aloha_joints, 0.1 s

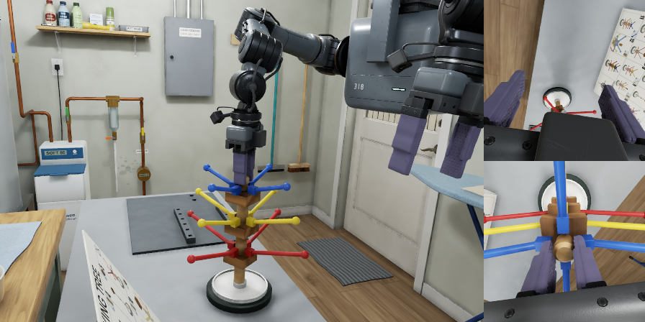R joints 103 2 -114 72 -71 19 41, 543 -2 307, 0 0 -100, -87 -49 0, 25. L joints 135 55 -136 94 -72 24 -155, 522 412 433, 12 -9 -99, 98 -15 13, 94. Torso joints 780. Base. Camera 996 673 550, -53 -81 -24, -84 54 4
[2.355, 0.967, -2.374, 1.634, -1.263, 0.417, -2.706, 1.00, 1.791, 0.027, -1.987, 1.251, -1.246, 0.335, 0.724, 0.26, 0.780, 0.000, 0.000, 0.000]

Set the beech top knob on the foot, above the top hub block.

[2.355, 0.967, -2.374, 1.634, -1.263, 0.417, -2.707, 1.00, 1.787, 0.026, -1.983, 1.250, -1.249, 0.331, 1.204, 0.00, 0.780, 0.000, 0.000, 0.000]
